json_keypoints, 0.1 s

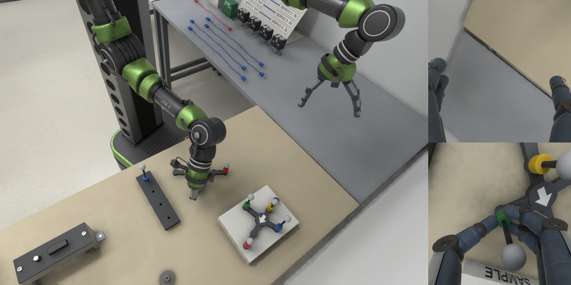R 576 -309 32, -3 10 -99, -34 93 11, 5, tips 0 -10 143, 12 13 146, -12 11 146. L 763 37 270, 32 -7 -95, -93 -20 -30, 126, tips 0 75 145, 12 -74 147, -12 -74 147. Base. Camera 769 -585 753, -30 51 -81, 79 61 9
{"right": {"points": [579.1, -320.9, 151.6, 579.7, -320.2, 30.9, 571.3, -297.2, 33.5], "thumb": [0.0, -9.8, 143.1], "index": [11.5, 12.9, 145.7], "middle": [-11.5, 11.0, 145.6]}, "left": {"points": [725.4, 44.7, 383.0, 695.3, 21.8, 247.7, 831.5, 51.5, 291.3], "thumb": [0.0, 75.3, 145.4], "index": [11.5, -74.1, 146.5], "middle": [-11.5, -74.1, 146.5]}, "base": [0.0, 0.0, 0.000]}

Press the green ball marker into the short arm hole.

{"right": {"points": [578.9, -320.5, 157.6, 578.8, -317.7, 37.2, 571.9, -299.1, 39.3], "thumb": [0.0, 9.8, 133.3], "index": [11.5, -5.6, 137.7], "middle": [-11.5, -5.2, 138.4]}, "left": {"points": [725.7, 44.4, 383.0, 695.7, 21.4, 247.7, 831.9, 51.1, 291.3], "thumb": [0.0, 75.2, 145.4]}, "base": [0.2, 0.0, 0.000]}
